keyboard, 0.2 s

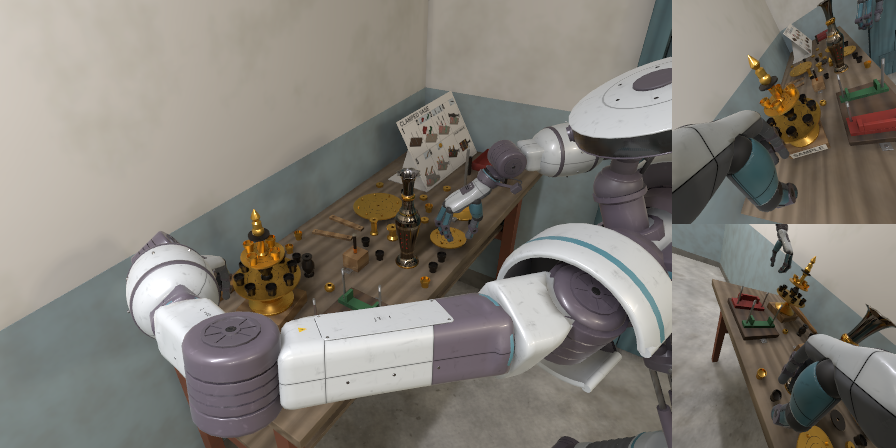R 303 824 1143, -1 100 -2, -100 -1 -1, 36, tips 21 30 154, 30 86 155, 5 86 155. L -342 780 858, 0 100 0, -20 0 -98, 43, tips 21 -26 153, 30 -89 155, 5 -90 155. Base. Camera 983, -4 56 83, 100 7 0

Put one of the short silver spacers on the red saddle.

R> d29 f7 w37 i1 e3
